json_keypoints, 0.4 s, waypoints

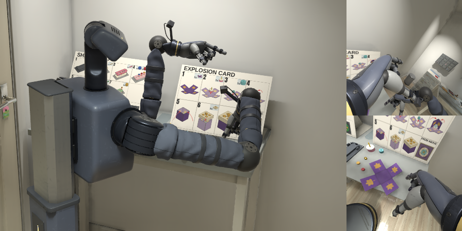R 585 -83 122, -36 23 -90, 84 50 -21, 72, tips 15 -12 123, 15 106 124, 6 44 74, -10 40 66, -21 39 60. L 583 11 415, 15 -94 -30, -98 -10 -17, 72, tips 15 12 123, 15 -106 124, 6 -43 75, -10 -40 66, -21 -39 60. Base. Camera -809 -1343 921, 62 70 -36, 76 -65 4
{"right": {"points": [628.2, -109.8, 230.8, 545.9, -105.8, 132.1, 623.1, -59.5, 112.6], "thumb": [15.1, -12.3, 123.0], "index": [15.3, 105.6, 123.7], "middle": [6.3, 43.9, 74.2], "ring": [-9.8, 40.4, 66.1], "little": [-21.5, 38.8, 60.0]}, "left": {"points": [566.0, 124.3, 450.8, 538.5, 6.8, 406.7, 628.5, 15.6, 422.6], "thumb": [15.1, 12.3, 123.0], "index": [15.3, -105.6, 123.8], "middle": [6.1, -43.5, 74.6], "ring": [-10.2, -40.4, 66.4], "little": [-21.3, -38.9, 60.1]}, "base": [0.0, 0.0, 0.000]}

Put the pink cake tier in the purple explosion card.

{"right": {"points": [628.2, -109.8, 230.7, 546.1, -105.8, 132.0, 623.0, -59.6, 112.6], "thumb": [14.9, -12.0, 123.1], "index": [15.6, 105.6, 124.2], "middle": [6.5, 43.7, 74.9], "ring": [-9.9, 40.5, 66.6], "little": [-20.8, 38.7, 60.1]}, "left": {"points": [594.5, 180.0, 380.4, 581.9, 89.1, 290.5, 670.3, 103.3, 310.5], "thumb": [15.0, 12.0, 123.1], "index": [15.6, -105.7, 124.2], "middle": [6.5, -43.9, 74.8], "ring": [-10.5, -39.9, 66.7], "little": [-21.7, -38.7, 60.2]}}
